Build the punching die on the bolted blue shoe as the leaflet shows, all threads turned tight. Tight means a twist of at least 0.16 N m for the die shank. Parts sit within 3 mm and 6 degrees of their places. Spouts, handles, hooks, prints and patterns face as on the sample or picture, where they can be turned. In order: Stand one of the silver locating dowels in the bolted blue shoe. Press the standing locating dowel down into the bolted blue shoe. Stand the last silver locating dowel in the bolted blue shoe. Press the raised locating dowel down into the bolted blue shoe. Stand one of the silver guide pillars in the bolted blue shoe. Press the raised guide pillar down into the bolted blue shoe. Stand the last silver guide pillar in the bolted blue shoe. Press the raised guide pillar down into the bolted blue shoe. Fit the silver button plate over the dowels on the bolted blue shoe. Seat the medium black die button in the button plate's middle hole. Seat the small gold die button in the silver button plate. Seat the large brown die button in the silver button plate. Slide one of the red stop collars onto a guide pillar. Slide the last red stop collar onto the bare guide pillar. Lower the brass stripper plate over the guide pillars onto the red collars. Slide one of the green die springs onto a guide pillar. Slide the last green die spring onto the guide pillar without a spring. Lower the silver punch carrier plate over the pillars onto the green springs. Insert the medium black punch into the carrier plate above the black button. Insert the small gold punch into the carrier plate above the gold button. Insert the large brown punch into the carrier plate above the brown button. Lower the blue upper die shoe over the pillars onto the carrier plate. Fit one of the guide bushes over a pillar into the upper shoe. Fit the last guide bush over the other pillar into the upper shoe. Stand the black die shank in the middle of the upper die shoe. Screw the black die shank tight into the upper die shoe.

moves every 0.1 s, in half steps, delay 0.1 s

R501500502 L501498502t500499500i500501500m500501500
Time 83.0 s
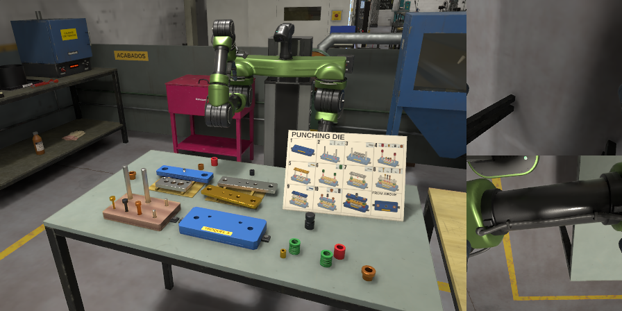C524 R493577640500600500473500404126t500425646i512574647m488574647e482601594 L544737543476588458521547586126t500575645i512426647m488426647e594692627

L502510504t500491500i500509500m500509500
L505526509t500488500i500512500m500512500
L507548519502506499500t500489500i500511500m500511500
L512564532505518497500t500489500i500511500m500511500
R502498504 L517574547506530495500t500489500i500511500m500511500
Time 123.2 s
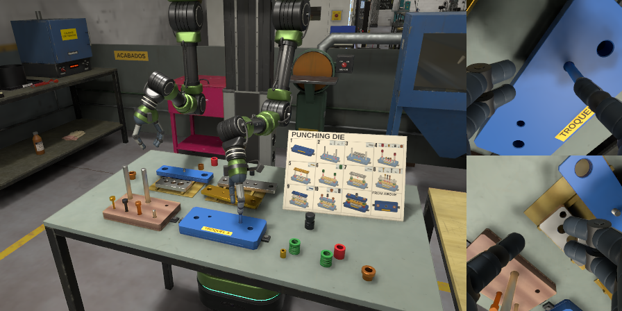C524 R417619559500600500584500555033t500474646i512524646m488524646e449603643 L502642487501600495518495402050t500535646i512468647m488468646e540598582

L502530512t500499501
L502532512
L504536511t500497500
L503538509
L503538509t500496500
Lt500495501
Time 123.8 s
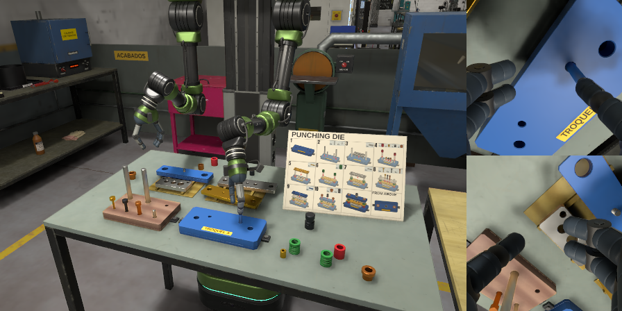C524 R417619559500600500584500555033t500474646i512524646m488524646e449603643 L502643488501600495518495402052t500536645i512468647m488468646e540598582

hold
Lt500495501
Lt500494501
hold
L504534511t500493501
L504528511
L504522511t500493502
L504518511t500492501
L503516509
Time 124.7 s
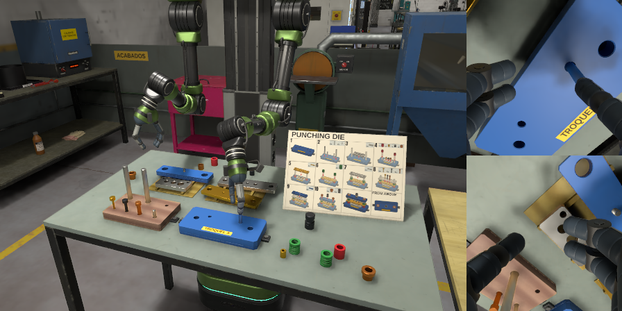C524 R417619559500600500584500555033t500474646i512524646m488524646e449603643 L502643488501600495518495402051t500536646i512468647m488468646e540598582

L503516509t500491500
hold
Lt500491500
hold
hold
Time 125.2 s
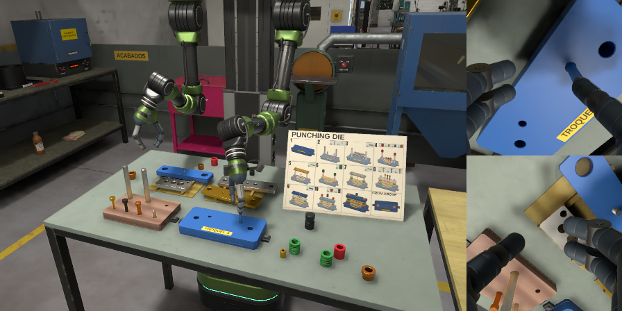C524 R417619559500600500584500555033t500474646i512524646m488524646e449603643 L502642488501600497518497402048t500533646i512468647m488468646e540598582

Lt500494499
Lt500495499
Lt500496499
L501520508t500497500
L501522508t500498500
L501524508t500499500
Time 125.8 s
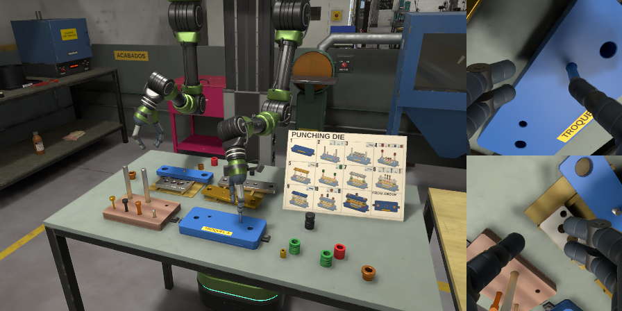C524 R417619559500600500584500555033t500474646i512524646m488524646e449603643 L502642488501600497518497402046t500530645i512468647m488468646e540598582

L501526508
L503528508t500500501
Lt500501502
L503526508t500502502
hold
Lt500503502
Lt500504502
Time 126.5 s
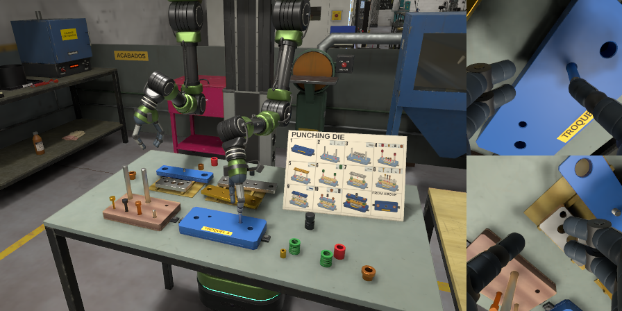C524 R417619559500600500584500555033t500474646i512524646m488524646e449603643 L502643488501600496518496402046t500530644i512468647m488468646e540598582

hold
Lt500505503
L502526506t500505503
L504526505t500505502
L503528503
